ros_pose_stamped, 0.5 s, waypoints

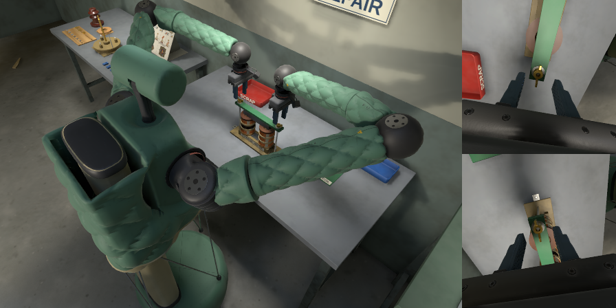R 591 -100 237, 0 0 -100, -100 -1 0, 46. L 586 145 238, 0 0 -100, -100 0 0, 46. Base. Camera -223 -705 1092, 45 51 -74, 74 -67 -1
right_pose: {position: {x: 0.5907, y: -0.1001, z: 0.2371}, orientation: {x: 0.712, y: -0.702, z: -0.001, w: 0.002}}
right_gripper: {position: 0.0457}
left_pose: {position: {x: 0.5864, y: 0.1446, z: 0.2377}, orientation: {x: 0.708, y: -0.706, z: 0.000, w: 0.001}}
left_gripper: {position: 0.0459}
base: {forward: 0.0000, left: 0.0000, turn_left: 0.000}

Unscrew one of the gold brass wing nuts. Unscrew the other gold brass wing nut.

right_pose: {position: {x: 0.5924, y: -0.0989, z: 0.2028}, orientation: {x: 0.711, y: -0.703, z: -0.003, w: 0.001}}
left_pose: {position: {x: 0.5881, y: 0.1459, z: 0.2027}, orientation: {x: 0.705, y: -0.709, z: -0.001, w: 0.001}}
base: {forward: 0.0002, left: 0.0001, turn_left: 0.000}
